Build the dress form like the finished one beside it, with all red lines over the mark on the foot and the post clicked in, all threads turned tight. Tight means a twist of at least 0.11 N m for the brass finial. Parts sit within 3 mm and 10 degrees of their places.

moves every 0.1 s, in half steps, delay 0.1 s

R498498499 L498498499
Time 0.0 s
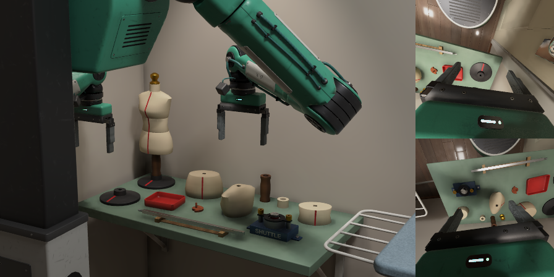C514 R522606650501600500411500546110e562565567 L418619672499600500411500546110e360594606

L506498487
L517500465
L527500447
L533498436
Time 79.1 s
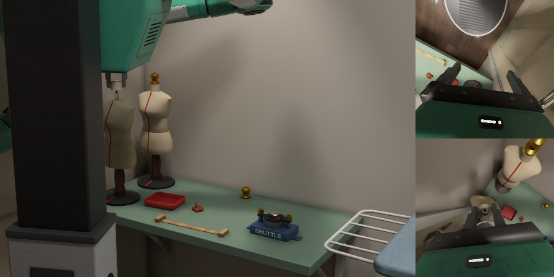C514 R431578702490590541598501522033e526511665 L414619641500600499401500517110e367592566

R500526497
R500526497
R500522497
R501518498
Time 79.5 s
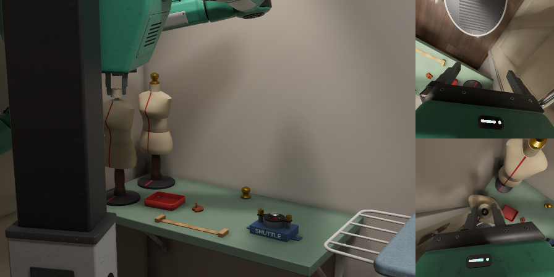C514 R431584702490590541598501522033e526513665 L413619641500600499401500517110e368593566

R501508498
hold
R501506498500500500500
hold
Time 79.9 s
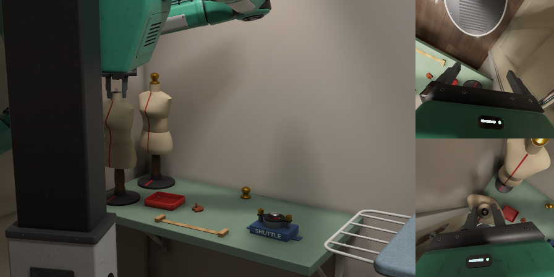C514 R431586702490590542598501522033e525514665 L413619640500600499401500517110e368593566

R500506497500500500518
hold
hold
hold
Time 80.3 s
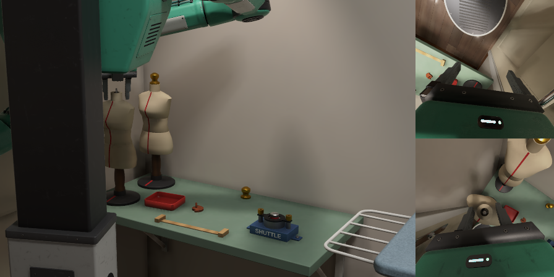C514 R431587702490590542598501522051e525515665 L414619641500600499401500517110e368593566

R501496496
hold
hold
hold
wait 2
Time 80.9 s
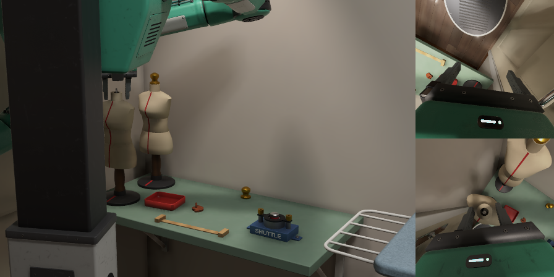C514 R431586702490590542598501522051e525515664 L414619641500600499401500517110e368593566

R503498497
R504498495
hold
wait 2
R502474488
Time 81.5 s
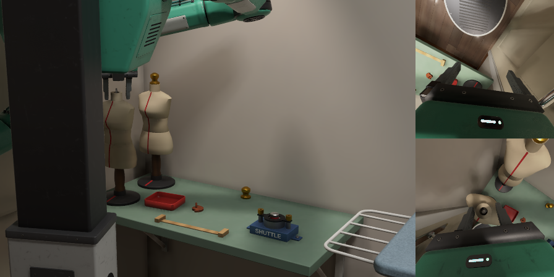C514 R431586702490590542598501522051e526515664 L414619641500600499401500517110e368593566

R510452477
R532450469500504500500
R556466469498510499500
R583488474496522499500
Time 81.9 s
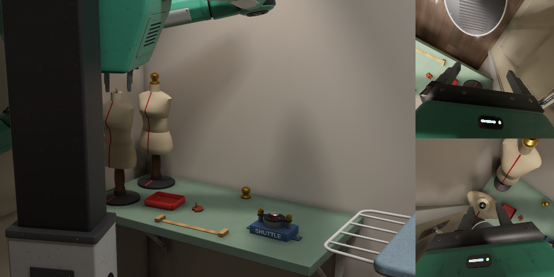C514 R434579698490590542598501521051e530511664 L413619641500600499401500517110e368593566

R599508479493530499506
R607524486491534498500
R604534492491536498500
R598544497493536499500
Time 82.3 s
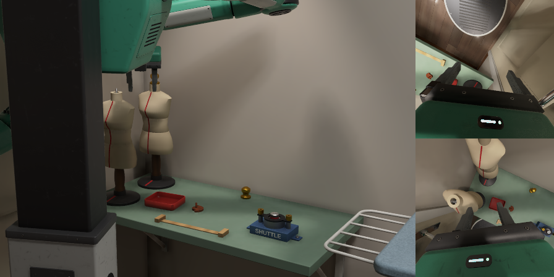C514 R454580694499592539600501501057e544511658 L414619641500600499401500517110e368593566

R593552498494536500500
R591556504496536499500
R587562509496536499500
R583566510497534500500
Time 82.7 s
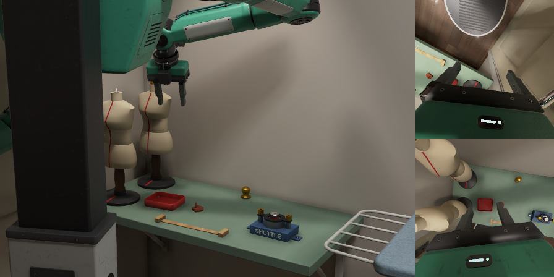C514 R475591694508594533597500475057e556516650 L414619641500600499401500517110e368593566

R577570511497534500500
R576572512498534499500e517526477
R571574513500532500500
R569576514500532500500
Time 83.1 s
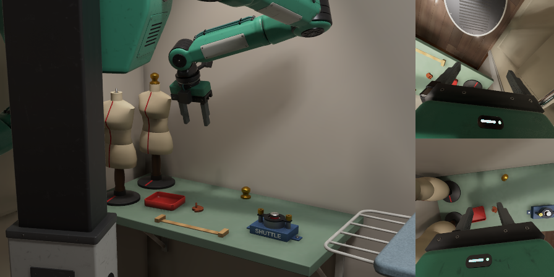C514 R492606697516595528587500451057e561523643 L414619641500600499401500517110e368593566

R565578513500532500500
R565580513501534498500
R563580512501534498500
R561582512501534498500
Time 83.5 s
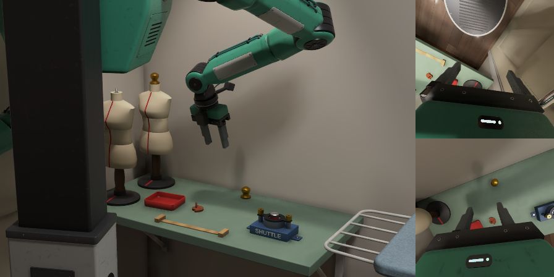C514 R507624701522595523572500431057e562531639 L414619641500600499401500517110e368593566

R559580511501534498500
R553576509503534497500
R546566505503532497500
R531548503503526497500
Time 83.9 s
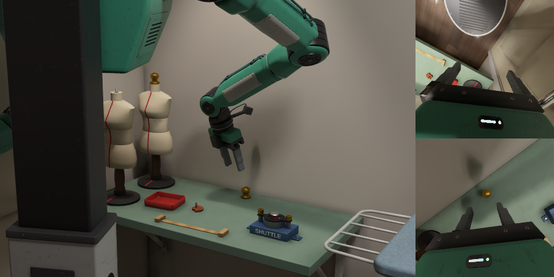C514 R520642704528595516552499415057e558540637 L414619641500600499401500517110e368593566

R517526501503520497500e480516504
R507510498e490504505
hold
hold
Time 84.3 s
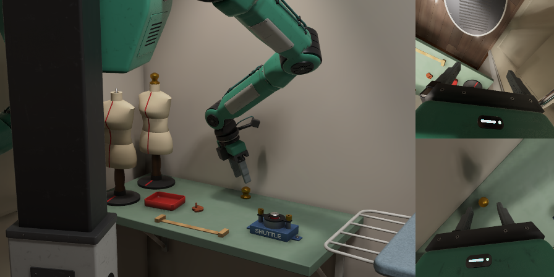C514 R525649704532594513539500408057e555544637 L414619641500600499401500517110e368593566

hold
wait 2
R497498500
hold
R497496500
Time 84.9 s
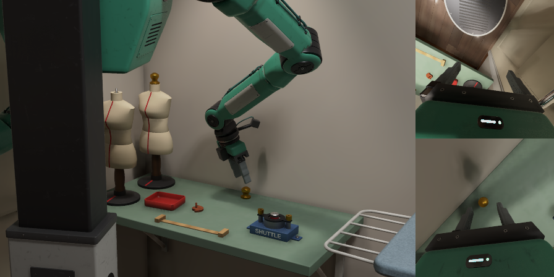C514 R525649704532594513539500408057e555544637 L414619641500600499401500517110e368593566

hold
hold
hold
R500516503502502501500
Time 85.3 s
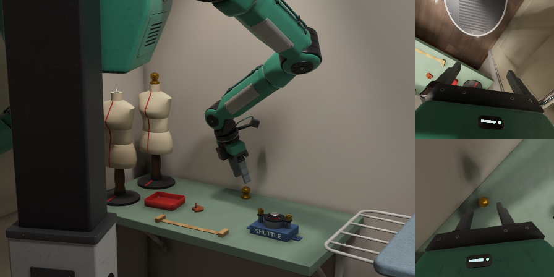C514 R525649705532594513539500408057e555544637 L414619641500600499401500517110e368593566

R505534507
R509544508
R512540508
R510534503
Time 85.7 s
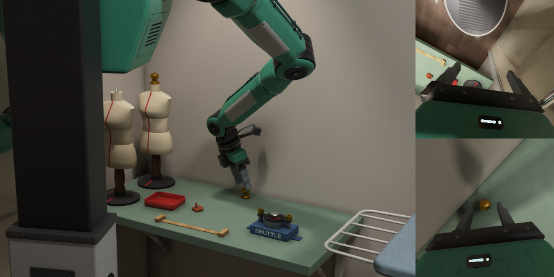C514 R526657706531594513538500408057e551548638 L414619641500600499401500517110e368593566

R507524501
R503512500
hold
hold
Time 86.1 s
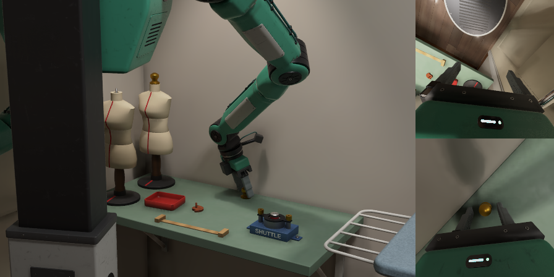C514 R528662707531594513538500408057e548551638 L414619641500600499401500517110e368593566

R498496499500500500460
R498498499500500500460
R498498499500500500460
R500498497500500500473
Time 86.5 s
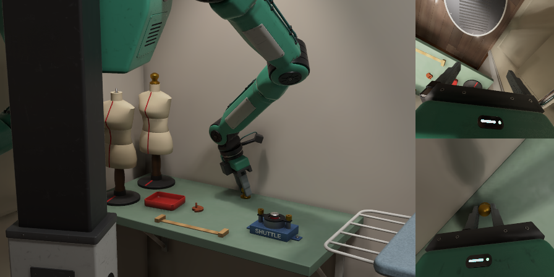C514 R528661707531594513538500408027e548551637 L414619641500600499401500517110e368593566

hold
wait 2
R498478499
R497458497500498500500
R483450496500490500500
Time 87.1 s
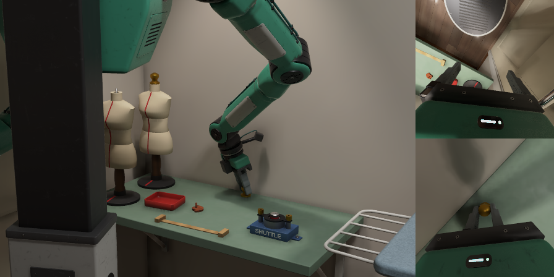C514 R528659707531594513538500408027e549550637 L414619641500600499401500517110e368593566

R465454489500480500500e519472506
R439452482500470500500e513472509
R421446482500464500500e508474512
R414440484500462500500e504474517
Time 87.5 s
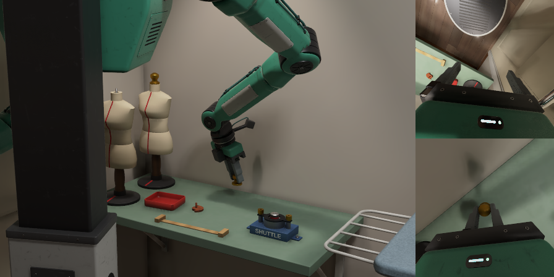C514 R518649704528594519553501416027e554544638 L414619641500600499401500517110e367592566

R415436488500462500500
R417432492500462500500
R420428498500462500500
R426424503499462502500
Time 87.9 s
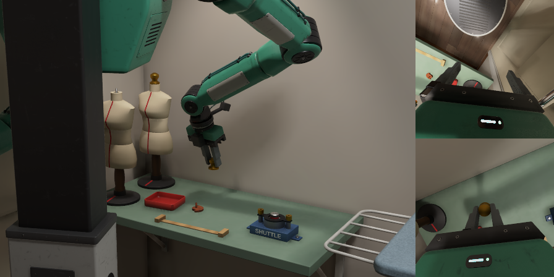C514 R501635702522594526575501434027e555538641 L414619641500600499401500517110e368593566

R430422506499462502500
R434420507500462500500
R435418508500462500500
R435418508500460500500e485450530
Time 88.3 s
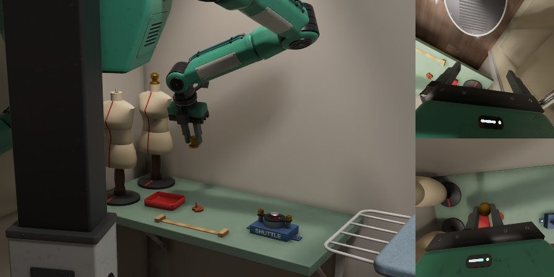C514 R486618704514594531591501458027e554530646 L414619641500600499401500517110e368593566

R435418508500460500500
R437418506500462500500
R436420504499462502500
R432420500499462502500
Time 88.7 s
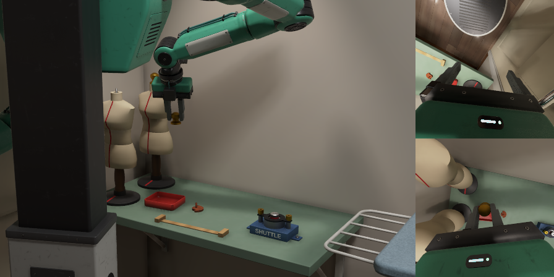C514 R472601705504594534599500486027e551520652 L414619641500600499401500517110e368592566

R430422496500462500500
R426426492500462500500
R425432486500462500500
R419438478500462500500
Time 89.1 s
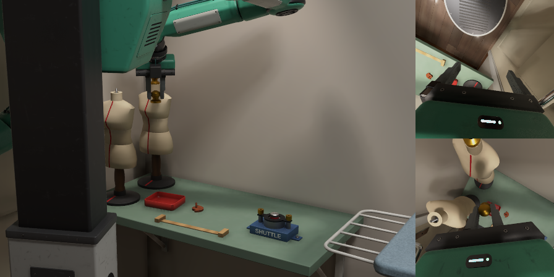C514 R457585704495594534599500515027e546510657 L414619641500600499401500517110e367592566

R417444474500462500500
R421454472500464500500e458470522
R428462473499466502500
R446474480500470503500
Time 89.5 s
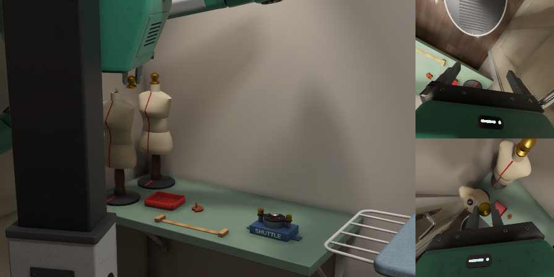C514 R440574699486594531591500542027e537504662 L414619641500600499401500517110e367592566

R468486488502478501500
R487492494500488500500
hold
hold
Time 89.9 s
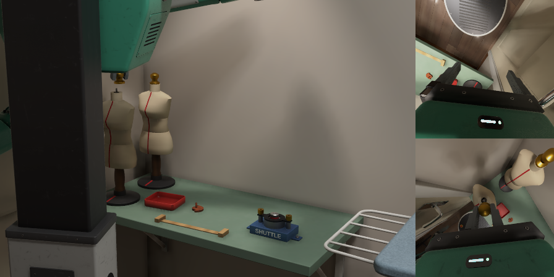C514 R434571697482594529584500554027e533502664 L414619641500600499401500517110e367592566

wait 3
R501500496
hold
R503498497
hold
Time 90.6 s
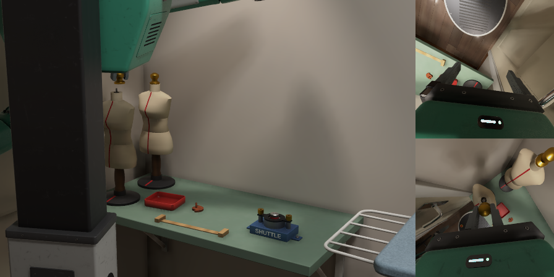C514 R434572697482594529584500554027e533502664 L414619641500600499401500517110e367592566

hold
R491502508
R483508517500500503500
R484510515
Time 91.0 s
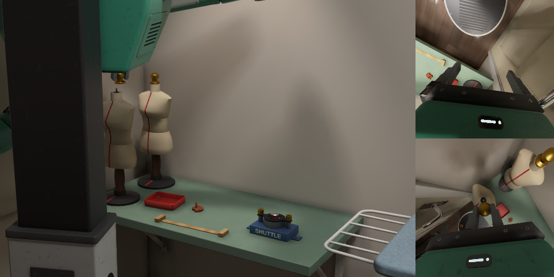C514 R434572698481594529584500554027e533502664 L414619641500600499401500517110e367592566

R491508511
R496508505
R498510499
R500510497
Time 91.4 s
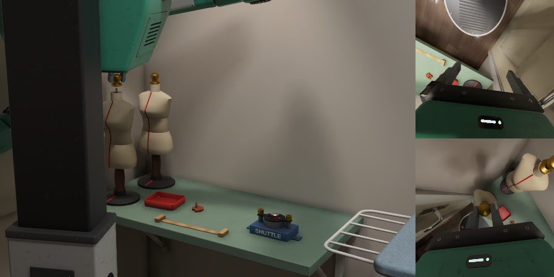C514 R431574701480594529584501554027e530504664 L413619641500600499401500517110e367592566

R501510498
R501512498
R500512497
R500508497
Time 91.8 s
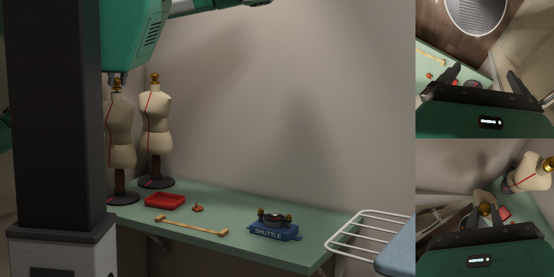C514 R431577701480594529584501554027e530506664 L414619641500600499401500517110e367592566

hold
hold
R501502498500500500513
hold
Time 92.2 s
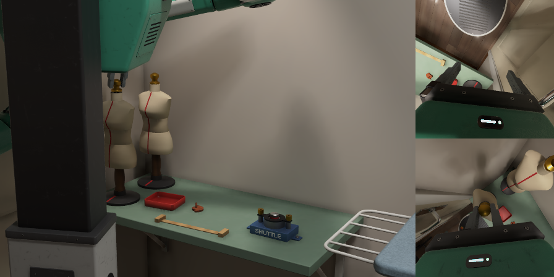C514 R431578701480594529584501554027e530506664 L414619641500600499401500517110e367592566

hold
hold
R501496496497500497500
R501494496491500492500
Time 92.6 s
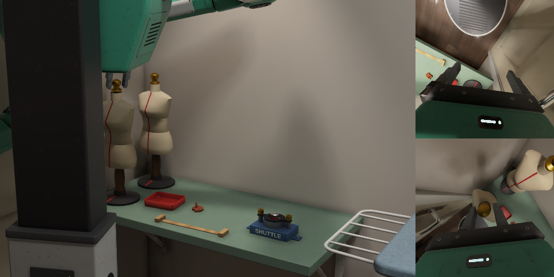C514 R431578701480594529584501554040e530506664 L414619641500600499401500517110e368592566

R500494497483500489500
R500496497476500485500
R500498497475500484500
R500498494476500485500
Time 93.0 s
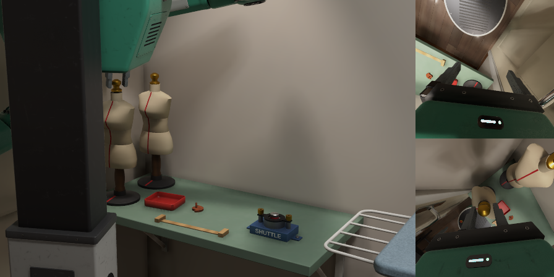C514 R431578701488598518584501554040e525505666 L414619641500600499401500517110e367592566

R501498496480500486500
R501498496483500489500
R501496496488500492500
hold
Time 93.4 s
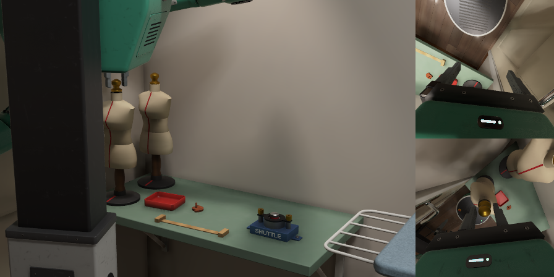C514 R431578701498600502585500553040e518504668 L413619641500600499401500517110e367592566

hold
hold
R500500497500500500460
hold
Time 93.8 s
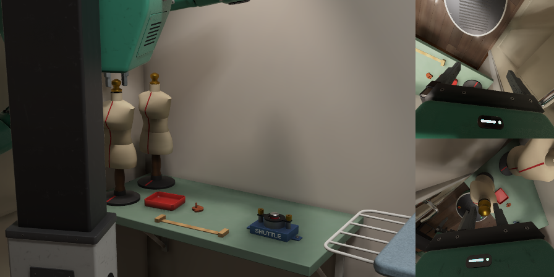C514 R431578700500600500585500553039e517504668 L414619641500600499401500517110e367592566

R500498497
hold
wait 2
R501498498503542500500e500498500
R501498498501584498500
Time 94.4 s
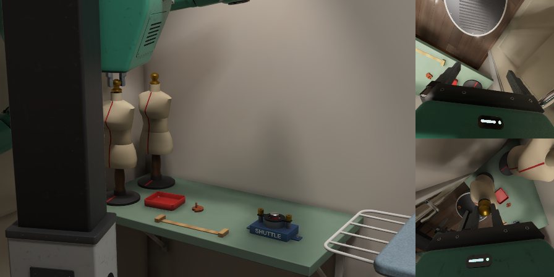C514 R431578700500600500585500553027e516504668 L413619641500600499401500517110e367592566

R501498498501602498500e500500500
R503498497501602498500
R501498498501602498500
R501498498501602498500e497504500
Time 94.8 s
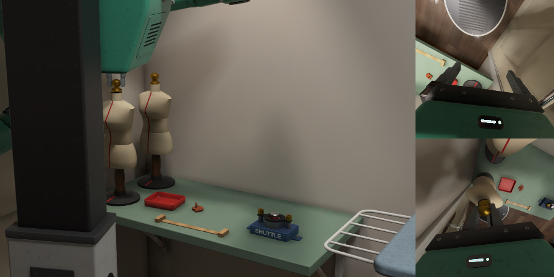C514 R431578700499600500599501488027e517505668 L413619641500600499401500517110e368593566

R503498497500602497500
R503498497500604497500
R503498497500604497500e497502500
R503498497500602497500
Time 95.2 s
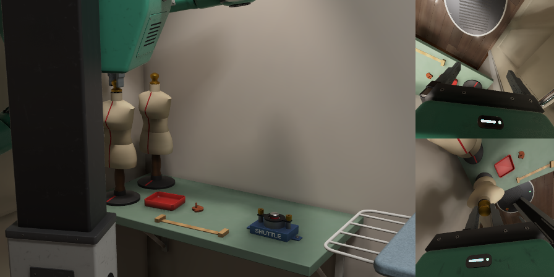C514 R431578700498600500563501422027e517506668 L413619641500600499401500517110e368593566

R503498497500602497500
R503498497500602497500e494508500
R503498497500602497500
R501498496498604499500e497504500
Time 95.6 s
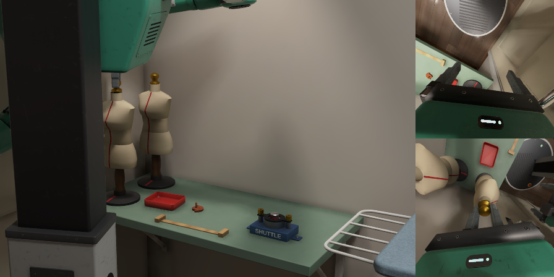C514 R431578701499600501492501400027e517507667 L413619641500600499401500517110e367592566

R501498496498604499500
R501498496498602499500
R501498496500602500500e501508498
R501498496500604500500
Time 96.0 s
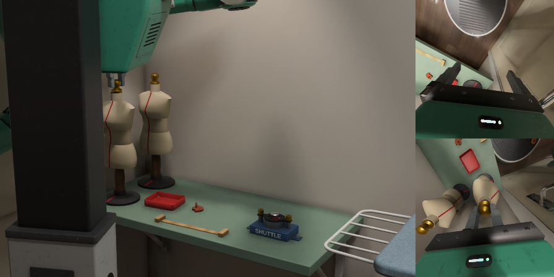C514 R431578701500600500425500434027e517509667 L413619641500600499401500517110e367593566

R501498496500604500500
R501498496501602498500e498508499
R503498497501602498500
R503498497500602497500e498508499
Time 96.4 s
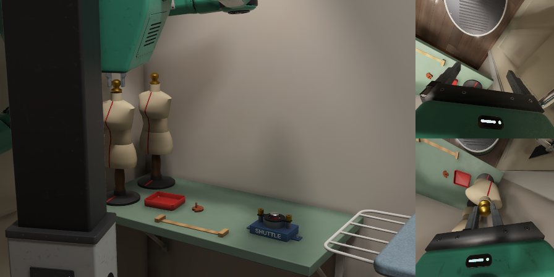C514 R431578700499600500400499505027e518510667 L414619641500600499401500517110e367592566

R500498497500604497500
R500498497500602497500e496510499
R501498496500604497500
R501498496500596497500e498506499
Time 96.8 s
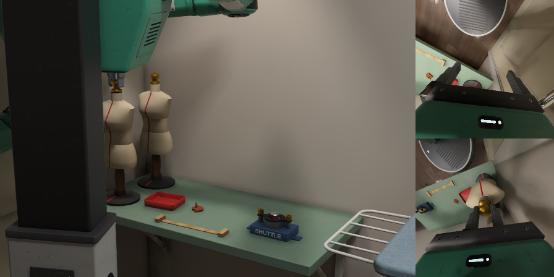C514 R431578701499600500431499572027e518513667 L414619641500600499401500517110e367592566

R501498496500560497500
R500498497498522499500
hold
hold
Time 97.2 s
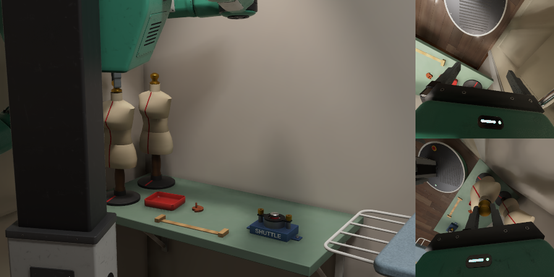C514 R431578701499600501470499596027e518514666 L413619641500600499401500517110e367592566

R501498496498498499513
hold
hold
R501498498500500500500
